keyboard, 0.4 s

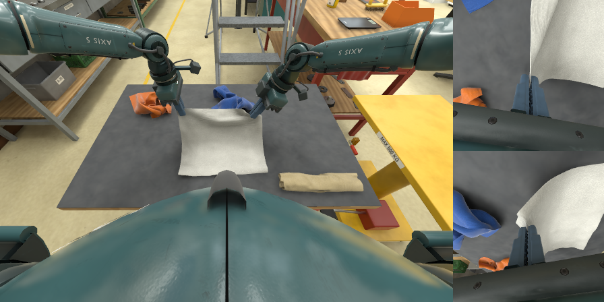R 94 392 436, -43 90 5, 12 11 -99, 2. L -149 383 440, 13 99 6, 1 6 -100, 2. Base. Head 0 54. Camera 1300, 0 81 58, 100 0 0

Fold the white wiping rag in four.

R> w18 i2 x2 L> a1 w18 i2 x2
